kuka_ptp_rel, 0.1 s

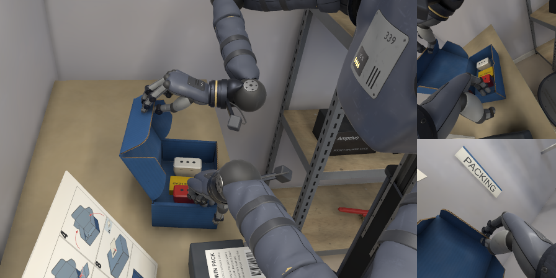R joints 73 34 -117 125 -25 -103 110, 516 -114 235, 75 -9 -65, 65 -3 76, 0, tips 16 42 123, 25 54 126, 10 54 126, -10 43 56, -22 42 51. L joints 52 45 -89 119 50 -43 5, 373 48 89, 1 -1 -100, -30 95 -1, 35, tips 15 -22 124, 23 -72 125, 6 -71 125, -10 -40 66, -21 -39 59. Torso joints 792. Base. Camera 458 593 723, -9 -78 -63, -100 5 8

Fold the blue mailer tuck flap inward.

R: PTP_REL {A1 0.82, A2 0.79, A3 2.17, A4 2.78, A5 4.54, A6 -0.29, A7 -1.98}
L: PTP_REL {A1 0.00, A2 -0.04, A3 0.01, A4 0.05, A5 -0.07, A6 -0.08, A7 0.09}
L: GRIP(45.6)
